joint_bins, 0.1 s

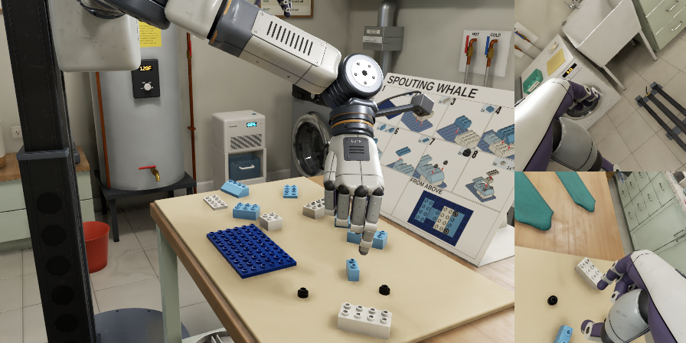R joints 79 82 -106 74 -121 76 -66, 393 -729 100, 0 0 -100, -35 -94 0, 28, tips 15 17 124, 16 76 125, 6 44 75, -10 40 66, -22 39 60. L joints 82 53 -52 109 65 -97 46, 560 255 400, 0 0 -100, -100 0 0, 96, tips 15 12 123, 21 -106 124, 4 -106 125, -13 -107 122, -28 -104 102. Torso joints 788. Base. Camera 93 -1267 390, 25 92 -31, 96 -27 0

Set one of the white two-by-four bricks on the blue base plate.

126 121 122 106 139 123 125 75 128 128 128 128 128 128 128 128 128 128 128 128 128 128 128 128 128 128 128 128 128 128 255 128 128 128 128 128 128 128 128 128 128 128 128 128 128 128 128 128 128 128
